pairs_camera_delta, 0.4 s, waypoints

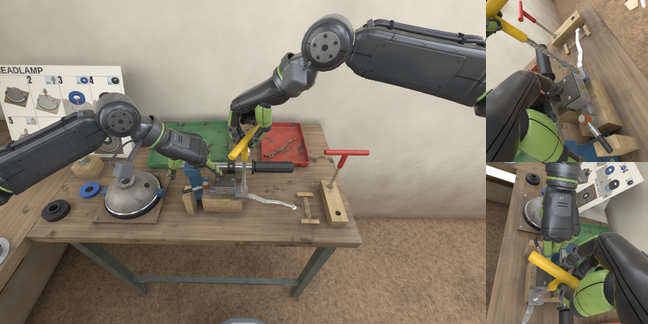R 12 -40 458, -4 78 62, -91 -29 30, 3, tips 15 42 121, 24 63 125, 3 56 123, -10 40 66, -22 39 59. L -116 31 550, -1 56 83, -100 6 -5, 72, tips 15 13 123, 15 -105 124, 7 -43 75, -10 -40 66, -22 -39 59. Base. Head 0 47. Camera 1353, 0 -68 -73

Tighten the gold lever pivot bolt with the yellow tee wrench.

R: position x=+0 y=-5 z=-3 rotation rx=+0.1 ry=+0.0 rz=+0.0 grip=-3 thumb thumb_x=+3 thumb_y=+10 thumb_z=-4 index index_x=-2 index_y=-9 index_z=-2 middle middle_x=+1 middle_y=-3 middle_z=-2 ring ring_x=+0 ring_y=+0 ring_z=+0 little little_x=+0 little_y=+0 little_z=+0 | L: position x=+0 y=-1 z=+0 grip=-1 thumb thumb_x=+0 thumb_y=-1 thumb_z=+0 index index_x=+1 index_y=+0 index_z=+0 middle middle_x=+0 middle_y=+0 middle_z=+0 ring ring_x=+0 ring_y=+0 ring_z=+0 little little_x=+0 little_y=+0 little_z=-1 | base forward=+0 left=+0 turn_left=+0.0 | head pan=+0.6 tilt=+0.0
